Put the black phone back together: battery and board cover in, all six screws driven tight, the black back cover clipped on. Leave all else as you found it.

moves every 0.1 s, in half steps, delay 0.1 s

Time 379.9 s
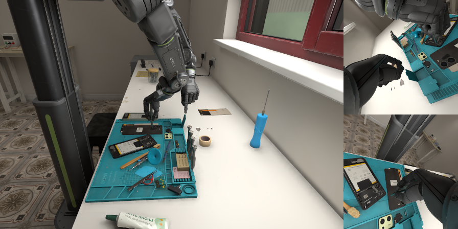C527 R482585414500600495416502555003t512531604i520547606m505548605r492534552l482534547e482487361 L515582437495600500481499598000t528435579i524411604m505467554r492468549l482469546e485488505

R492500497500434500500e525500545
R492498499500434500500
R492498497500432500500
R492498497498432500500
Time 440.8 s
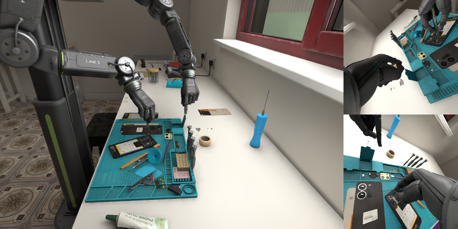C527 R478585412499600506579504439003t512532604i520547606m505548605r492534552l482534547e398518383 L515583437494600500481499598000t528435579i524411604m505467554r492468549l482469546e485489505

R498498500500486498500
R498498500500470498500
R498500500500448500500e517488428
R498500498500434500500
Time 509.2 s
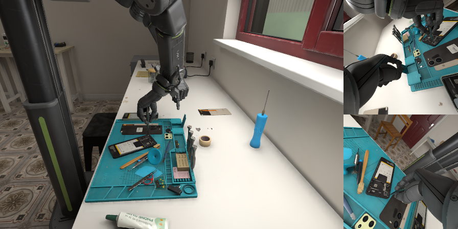C527 R479586412503600503405504470003t512532604i520547606m505548605r492534552l482534547e491483377 L506583446495600499462499592000t528435579i524411604m505467554r492468549l482469546e462491510

R495500503500424500500
R495500503500434500500
R495500503498442500500
R497498504498460500500
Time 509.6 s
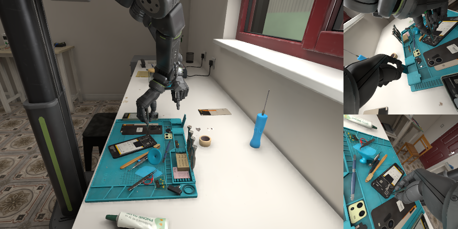C527 R478587412501600504424503435003t512532604i520547606m505548605r492534552l482534547e492485382 L506583446495600499462499592000t528435579i524411604m505467554r492468549l482469546e462491510

hold
hold
hold
hold
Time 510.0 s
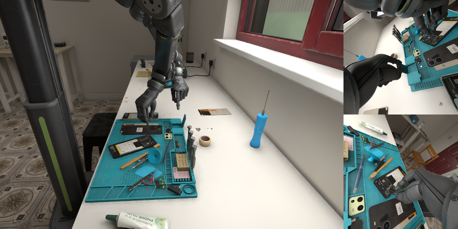C527 R478586412501600503431503428003t512532604i520547606m505548605r492534552l482534547e492485384 L506583446495600499462499592000t528435579i524411604m505467554r492468549l482469546e462491510

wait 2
Re505494507
Re511486518
Re518480527
hold
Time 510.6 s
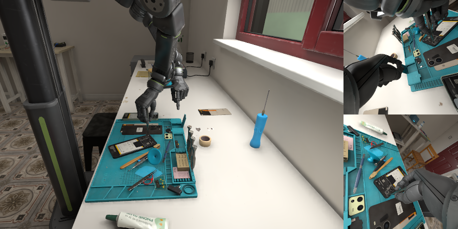C527 R478586412501600503431503428003t512532604i520547606m505548605r492534552l482534547e493483386 L506583446495600499462499592000t528435579i524411604m505467554r492468549l482469546e462491510

hold
hold
hold
hold
R498500500
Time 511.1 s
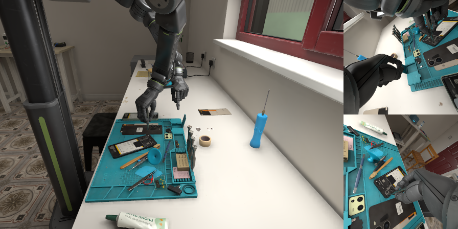C527 R478586412501600503431503428003t512532604i520547606m505548605r492534552l482534547e495482387 L505583446495600499462499592000t528435579i524411604m505467554r492468549l482469546e463491510

R498502500
Re493510493
R498504502
R500504500
R500504502
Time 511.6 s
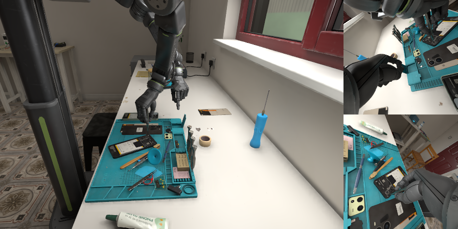C527 R478587412501600503431503428003t512532604i520547606m505548605r492534552l482534547e494484387 L506583447495600499462499592000t528435579i524411604m505467554r492468549l482469546e462491510

hold
R498502502
hold
hold
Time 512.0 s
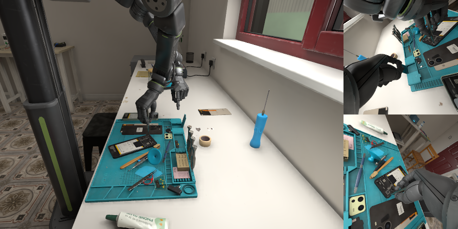C527 R479588412501600503431503428003t512532604i520547606m505548605r492534552l482534547e493484387 L506583446495600499462499592000t528435579i524411604m505467554r492468549l482469546e462491510

hold
hold
hold
R498496502
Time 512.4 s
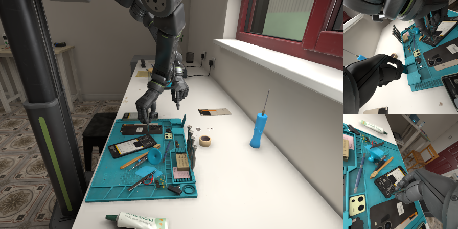C527 R478588412501600503431503428003t512532604i520547606m505548605r492534552l482534547e493484387 L506583446495600499462499592000t528435579i524411604m505467554r492468549l482469546e462491510

R498492502
hold
R498492502
hold
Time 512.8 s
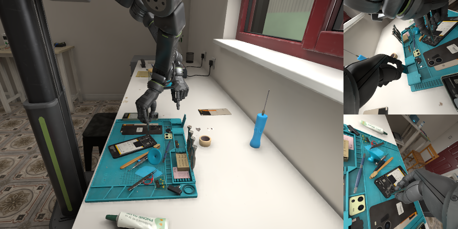C527 R478587412501600503431503428003t512532604i520547606m505548605r492534552l482534547e494484386 L506583446495600499462499592000t528435579i524411604m505467554r492468549l482469546e462491510

hold
hold
hold
hold
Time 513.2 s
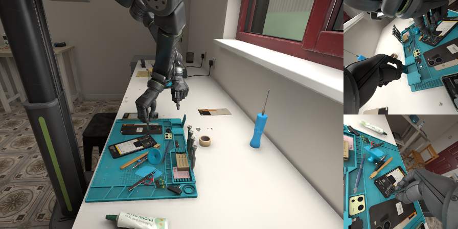C527 R478587412501600503431503428003t512532604i520547606m505548605r492534552l482534547e494483386 L506583446495600499462499592000t528435579i524411604m505467554r492468549l482469546e462491510

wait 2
R498500502
R498502502
R498504502
R498504502
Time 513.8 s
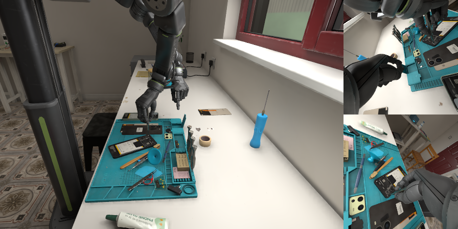C527 R478587412501600503431503428003t512532604i520547606m505548605r492534552l482534547e494484387 L506583446495600499462499592000t528435579i524411604m505467554r492468549l482469546e462491510

R498504500
hold
hold
hold
